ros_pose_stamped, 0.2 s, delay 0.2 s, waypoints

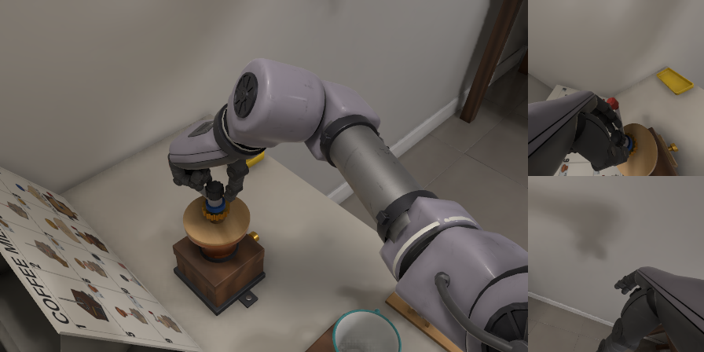R 487 -386 1169, 0 0 -100, 100 0 0, 96, tips 15 -12 123, 26 105 124, 5 106 125, -16 106 122, -40 102 103. L 350 424 969, -1 -1 -100, -92 -39 1, 31, tips 15 -23 124, 22 -70 125, 5 -70 126, -11 -40 66, -27 -37 59. Base. Camera -80 621 1455, 60 -38 -70, -52 -85 2
right_pose: {position: {x: 0.4866, y: -0.3859, z: 1.1694}, orientation: {x: 0.707, y: 0.707, z: 0.000, w: 0.000}}
right_gripper: {position: 0.0960}
right_thumb: {thumb_x: 0.0150, thumb_y: -0.0121, thumb_z: 0.1231}
right_index: {index_x: 0.0259, index_y: 0.1054, index_z: 0.1244}
right_middle: {middle_x: 0.0050, middle_y: 0.1063, middle_z: 0.1253}
right_ring: {ring_x: -0.0161, ring_y: 0.1062, ring_z: 0.1217}
right_little: {little_x: -0.0397, little_y: 0.1020, little_z: 0.1032}
left_pose: {position: {x: 0.3497, y: 0.4242, z: 0.9694}, orientation: {x: 0.833, y: -0.553, z: 0.001, w: 0.008}}
left_gripper: {position: 0.0315}
left_thumb: {thumb_x: 0.0147, thumb_y: -0.0235, thumb_z: 0.1243}
left_index: {index_x: 0.0225, index_y: -0.0695, index_z: 0.1254}
left_middle: {middle_x: 0.0050, middle_y: -0.0703, middle_z: 0.1258}
left_ring: {ring_x: -0.0113, ring_y: -0.0402, ring_z: 0.0660}
left_little: {little_x: -0.0270, little_y: -0.0375, little_z: 0.0595}
base: {forward: 0.0000, left: 0.0000, turn_left: 0.000}

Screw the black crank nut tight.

right_pose: {position: {x: 0.4868, y: -0.3861, z: 1.1695}, orientation: {x: 0.707, y: 0.707, z: 0.000, w: 0.000}}
left_pose: {position: {x: 0.3509, y: 0.4256, z: 0.9690}, orientation: {x: 0.981, y: -0.193, z: 0.000, w: 0.000}}
left_gripper: {position: 0.0214}
left_thumb: {thumb_x: 0.0147, thumb_y: -0.0285, thumb_z: 0.1243}
left_index: {index_x: 0.0225, index_y: -0.0643, index_z: 0.1254}
left_middle: {middle_x: 0.0050, middle_y: -0.0643, middle_z: 0.1248}
left_ring: {ring_x: -0.0114, ring_y: -0.0403, ring_z: 0.0659}
left_little: {little_x: -0.0273, little_y: -0.0372, little_z: 0.0589}
base: {forward: 0.0004, left: 0.0003, turn_left: 0.000}
